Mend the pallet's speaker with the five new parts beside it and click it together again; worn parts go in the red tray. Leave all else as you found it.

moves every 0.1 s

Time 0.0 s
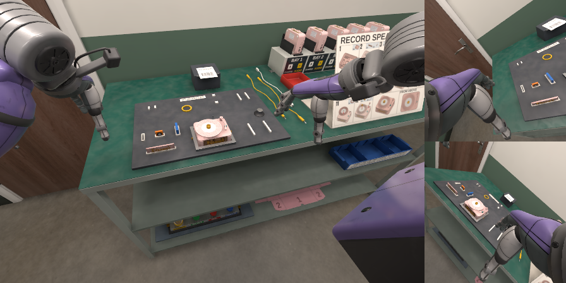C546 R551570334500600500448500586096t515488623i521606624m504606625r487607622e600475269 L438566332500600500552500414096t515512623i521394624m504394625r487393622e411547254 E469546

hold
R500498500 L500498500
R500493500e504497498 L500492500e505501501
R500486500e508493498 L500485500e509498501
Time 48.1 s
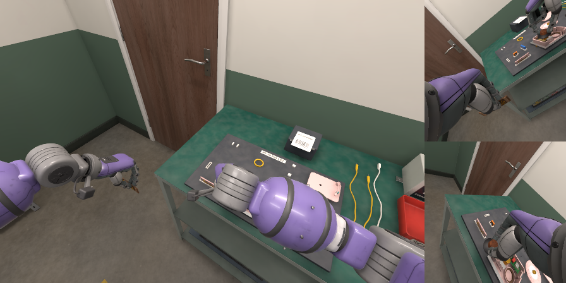C545 R511622321500600501504499600008t515530624i515561625m507545563r490543556e579590268 L438622328500600501446500416000t515459624i523447625m506446625r490458556e383561248 E505545

R560496469502526496500e530502471
R561500467502528495500e528501468
R561502467503528495500e527499467
R559502468503527495500e526497467
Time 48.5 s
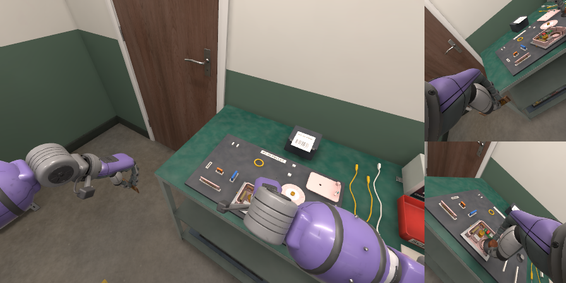C545 R536621309506600503539494592008t515530624i515561625m507545563r490543556e592590256 L438622328500600501446500416000t515459624i523447625m506446625r490458556e383561248 E505545

R554502470502525496500e523497469
R546501475502522496500e508509457
R544502477502521496500e493520443
R552503475502523496500e488518437
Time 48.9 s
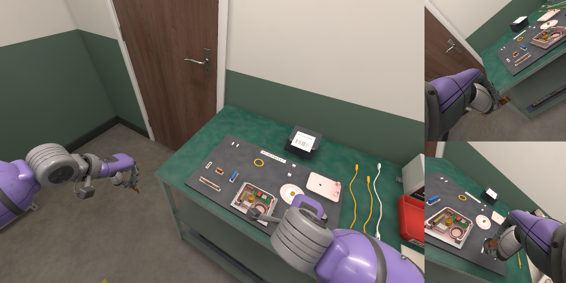C545 R556621299512599504565489575008t515530624i515561625m507545563r490543556e596592238 L438622328500600501446500416000t515459624i523447625m506446625r490458556e383561248 E505545

R562503477502526495500e494509443
R566502487502525495500e503499462
R568502498502523495500
R569503506502521496500
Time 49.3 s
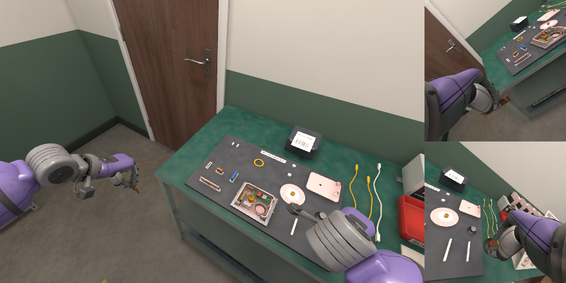C545 R583622293518598501586484549008t515530624i515561625m507545563r490543556e598593221 L438622328500600500446500416000t515459624i523447625m506446625r490458556e383561248 E505545

R569502509502521496500
R569502510502521496500e511491503 Lr500499500
R570502510503521496500e510492508
R570501510503521496500e508493512
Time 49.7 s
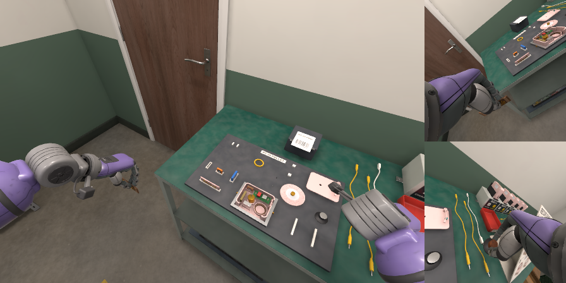C545 R611623297523597499595478522008t515530624i515561625m507545563r490543556e602589221 L438622328500600501446500416000t515459624i523447625m506446625r490457556e383561248 E505545

R569502510502521496500e506495516 Lt502486494
R568501510502521496500e505495522
R570502510502521496500e504495527
R570501511503521496500e504494532
